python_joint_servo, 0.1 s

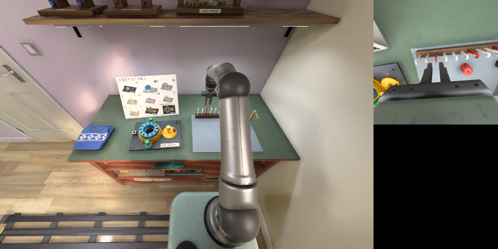R joints -2 47 -3 68 3 65 -1, 684 3 152, -1 1 -100, -1 -100 -1, 17. Torso joints 517. Base. Head 0 50. Camera 10 150 724, 64 0 -77, 0 -100 0
arm.servo_j([-0.030, 0.828, -0.050, 1.190, 0.049, 1.135, -0.015])
arm.gripper.move(0.017)
torso.move(0.517)
base.move(0.000, 0.000, 0.000)
head.move(0.002, 0.873)

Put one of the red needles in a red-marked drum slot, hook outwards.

arm.servo_j([-0.034, 0.834, -0.053, 1.196, 0.044, 1.120, -0.014])
